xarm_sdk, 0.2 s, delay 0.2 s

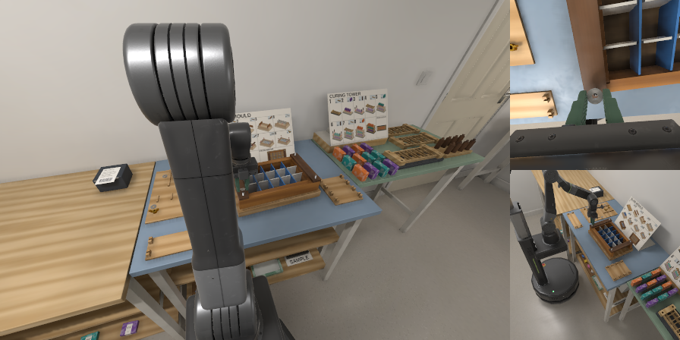R 429 -112 990, 0 0 -100, 0 -100 0, 23. Base. Camera -86 -23 1490, 76 -20 -62, -26 -97 0
arm.set_servo_cartesian([429.4, -112.0, 990.2, -180.0, 0.0, 0.0])
arm.set_gripper_position(175)
base.move(0.0, 0.0, 0.0)

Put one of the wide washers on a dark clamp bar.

arm.set_servo_cartesian([463.6, -110.3, 988.2, -180.0, 0.0, 0.0])
arm.set_gripper_position(153)
base.move(0.1, 0.1, 0.0)
